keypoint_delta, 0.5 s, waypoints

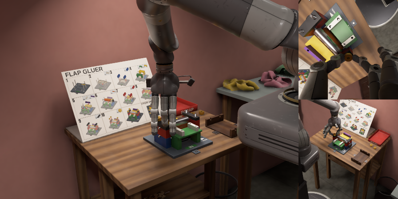R 42 425 1042, 0 100 0, -14 0 -99, 21, tips 0 -23 176, 30 95 176, 0 21 178, -30 95 176. Base. Camera 547, -1 32 95, 100 4 0

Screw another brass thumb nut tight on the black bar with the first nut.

R500499500461500492542500508t500497500i500509496m500503500r500509496 B500500500
